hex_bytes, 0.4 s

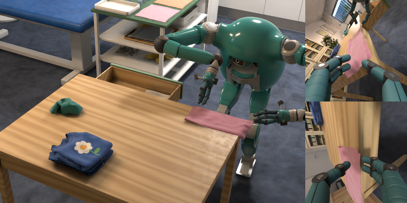R 273 1166 1803, -35 58 -73, 26 81 52, 24, tips 0 -22 145, 12 20 146, -12 20 146. L 522 1166 1645, -97 23 11, 25 84 49, 24, tips 0 21 145, 12 -20 147, -12 -20 147. Base. Camera 1978, 1 55 84, 100 -2 0

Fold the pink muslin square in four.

A3C6E36B258E811803C1E8007E680080081280180082580170E82C5CC810892A42BD78008288008007DB8018007CF801800800800
